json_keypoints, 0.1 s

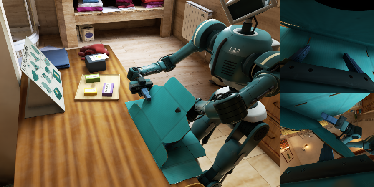R 451 -57 121, -2 100 -9, -100 -2 -1, 0. L 443 105 18, 80 1 -61, 1 -100 0, 110. Base. Camera 831 822 778, -30 -78 -55, -94 34 3
{"right": {"points": [452.9, -176.6, 132.2, 460.9, -56.9, 121.4, 440.9, -57.3, 121.3]}, "left": {"points": [347.1, 103.8, 90.5, 443.3, 39.8, 18.0, 441.9, 169.8, 17.8]}, "base": [0.0, 0.0, 0.000]}

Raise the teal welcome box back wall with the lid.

{"right": {"points": [430.4, -176.7, 115.1, 437.6, -57.0, 104.4, 417.6, -57.5, 104.3]}, "left": {"points": [347.2, 105.5, 85.1, 441.7, 41.8, 10.1, 439.8, 171.8, 10.0]}, "base": [-0.1, -0.1, 0.000]}
